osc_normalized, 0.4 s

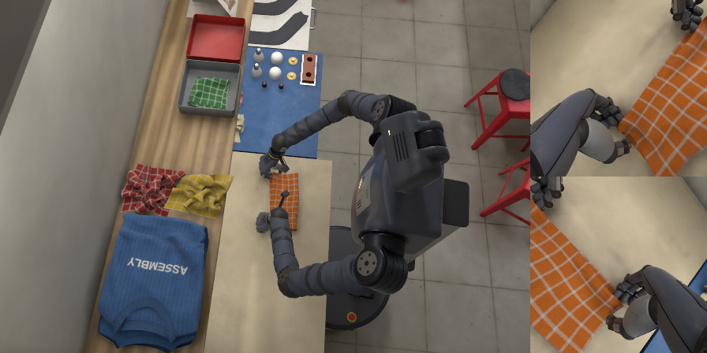R 405 -262 26, -37 -9 -92, 83 41 -37, 28, tips 15 25 124, 21 68 125, 4 69 125, -12 69 122, -28 71 109. L 371 -36 27, -38 -1 -93, -91 17 37, 29, tips 15 -25 124, 21 -69 125, 4 -69 125, -12 -69 122, -27 -71 109. Base. Camera 326 503 1784, 6 -39 -92, -98 -19 1

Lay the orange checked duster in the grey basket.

[0.034, -0.018, 0.089, 0.026, -0.045, 0.000, 0.36, 0.000, 0.000, 0.000, 0.000, 0.000, 0.000, 0.000, 0.000, 0.000, 0.000, 0.000, 0.000, 0.000, 0.000, 0.000, 0.031, 0.021, 0.086, -0.013, -0.045, -0.001, 0.36, 0.000, 0.000, 0.000, 0.000, 0.000, 0.000, 0.000, 0.000, 0.000, 0.000, 0.000, 0.000, 0.000, 0.000, 0.000, 0.000, 0.000, 0.000]
